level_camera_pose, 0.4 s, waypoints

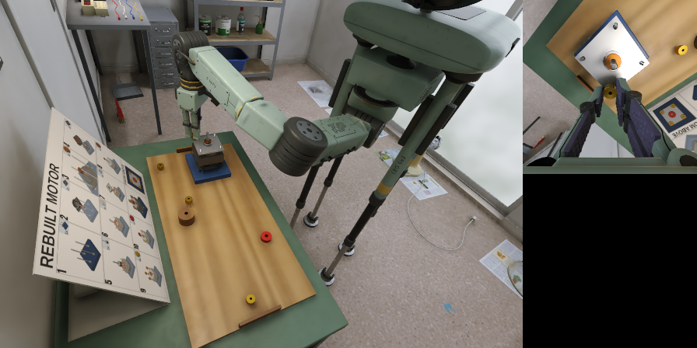R -134 502 677, 0 100 0, -28 0 -96, 19. Base. Camera 646, 10 69 71, 99 -14 0
R466625419500600500472500404019 B500500500

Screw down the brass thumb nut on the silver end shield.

R466625419500600499453500412013
